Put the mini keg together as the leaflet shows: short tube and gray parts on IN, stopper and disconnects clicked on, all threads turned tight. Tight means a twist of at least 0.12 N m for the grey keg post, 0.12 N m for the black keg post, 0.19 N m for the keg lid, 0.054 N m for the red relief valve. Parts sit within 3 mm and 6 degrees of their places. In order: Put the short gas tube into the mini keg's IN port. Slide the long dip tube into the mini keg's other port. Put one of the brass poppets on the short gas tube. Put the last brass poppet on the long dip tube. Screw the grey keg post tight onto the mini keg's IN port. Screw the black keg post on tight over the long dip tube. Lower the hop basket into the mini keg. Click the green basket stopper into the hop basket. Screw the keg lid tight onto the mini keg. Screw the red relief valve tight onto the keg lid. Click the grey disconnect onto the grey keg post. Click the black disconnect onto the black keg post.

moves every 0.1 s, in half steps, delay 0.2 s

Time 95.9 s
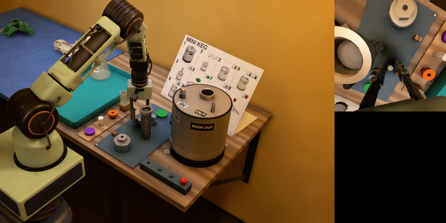C537 R484748567500600500400500495033e475613510

hold
R500500500502500499475
hold
hold
hold
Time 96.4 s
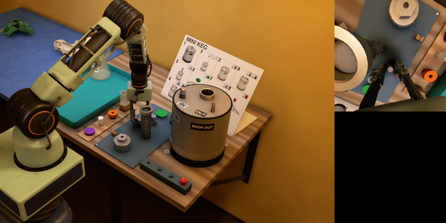C537 R483750567500600500400500495033e475614510

hold
hold
hold
hold
R500494500
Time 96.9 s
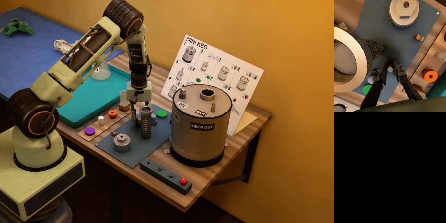C537 R483750567501600500400501495022e475613510

R500486500
R500474500
R504460503498496501500
R510442506498490501500
R516426510500486500500
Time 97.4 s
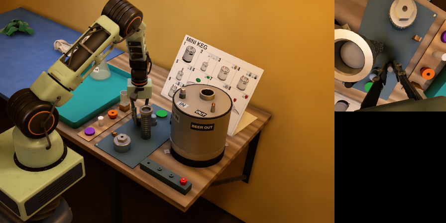C537 R484745567501600500400501494022e474611509

R522412514500480500500
R526404517498474501500
R528402518498470501500
R528402518500470500500e504482471
R526402518501472502500
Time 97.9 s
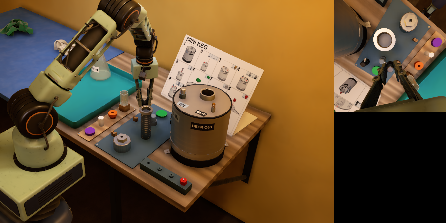C537 R489723571501600500403500476022e473603502

R529400519500470500500
R529404519498470501500
R528404518498472501500
R531410510500472500500
R535422499500472500500
